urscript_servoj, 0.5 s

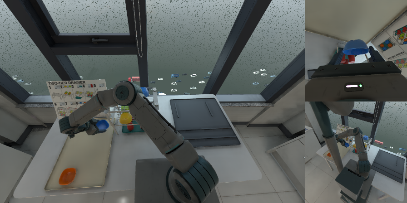R joints -34 67 53 84 99 -84 -18, 407 470 107, 44 -30 -85, 76 63 17, 81. Torso joints 531. Base. Camera 2 146 790, 66 -4 -75, -6 -100 0
servoj([-0.5892, 1.1732, 0.9327, 1.4728, 1.7263, -1.4697, -0.3153])
rq_move(68)
set_torso([0.531])
set_base([0.000, 0.000, 0.0000])

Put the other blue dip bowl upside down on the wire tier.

servoj([-0.6730, 1.2002, 0.8731, 1.2403, 1.8724, -1.5673, 0.2749])
rq_move(72)
